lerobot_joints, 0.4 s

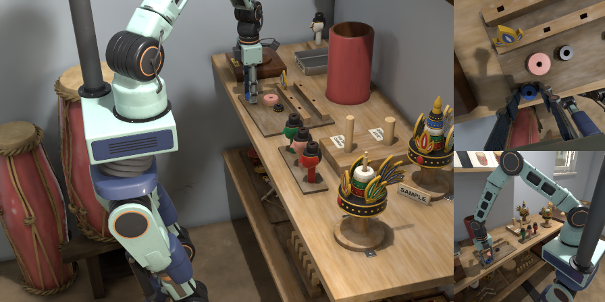R joints -38 49 6 98 -8 33 50, 408 349 36, 0 0 -100, -1 -100 0, 49. Torso joints 425. Base. Camera -64 -1462 1045, 17 82 -55, 97 -23 -4
{"j1.pos": -38.3, "j2.pos": 49.1, "j3.pos": 5.9, "j4.pos": 98.0, "j5.pos": -8.3, "j6.pos": 33.2, "j7.pos": 49.7, "grip.pos": 35, "t1.pos": 424.8, "forward.pos": 0.0, "left.pos": 0.0, "turn_left.pos": 0.0}

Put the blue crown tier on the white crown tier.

{"j1.pos": -38.4, "j2.pos": 49.1, "j3.pos": 5.9, "j4.pos": 98.1, "j5.pos": -8.3, "j6.pos": 32.9, "j7.pos": 49.7, "grip.pos": 6, "t1.pos": 424.8, "forward.pos": -0.1, "left.pos": 0.0, "turn_left.pos": 0.0}
